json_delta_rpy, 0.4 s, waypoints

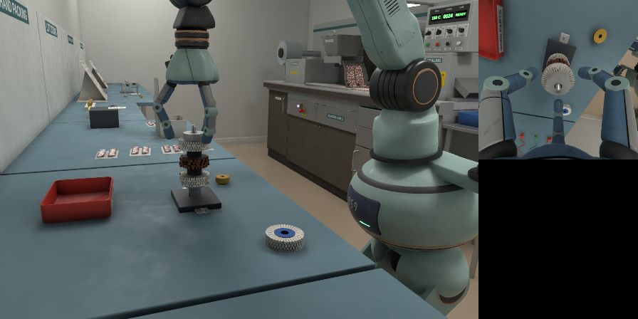R 478 109 139, -1 -1 -100, -99 11 0, 72, tips 0 -44 146, 38 22 147, -38 22 147. Base. Camera 533 784 264, -20 -95 -26, -98 20 2

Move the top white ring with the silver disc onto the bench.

{"arm": {"position": {"x": -0.5, "y": 0.2, "z": -14.9}, "rotation": {"roll": 0.1, "pitch": -0.2, "yaw": 0.0}, "grip": 0.51, "thumb": {"thumb_x": 0.0, "thumb_y": -0.3, "thumb_z": -0.1}, "index": {"index_x": 0.4, "index_y": 0.3, "index_z": 0.0}, "middle": {"middle_x": -1.0, "middle_y": 0.8, "middle_z": -0.3}}}
